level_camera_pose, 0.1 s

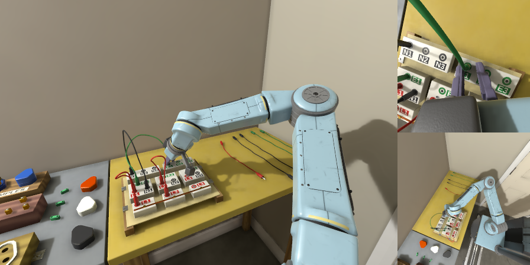R -125 361 559, -46 82 34, 60 1 80, 22. Camera 426, -2 41 91, 100 4 0
R469590390454582534560501580022

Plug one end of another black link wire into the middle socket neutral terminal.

R469590389455582534560500580022
